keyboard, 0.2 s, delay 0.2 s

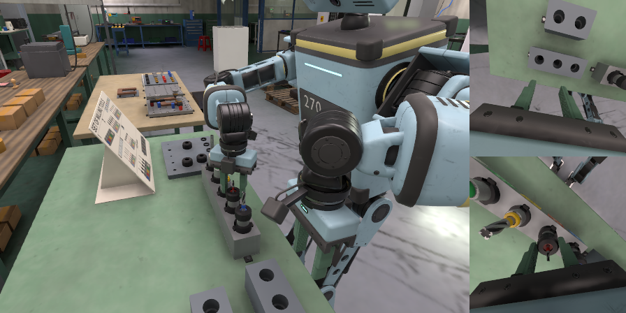R -1 437 608, 1 100 0, 93 -1 -36, 41. L 122 355 309, 0 100 0, -31 0 95, 46. Base. Camera 1413, 0 48 88, 100 -1 0

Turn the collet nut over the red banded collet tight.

R> w1 e25 x10
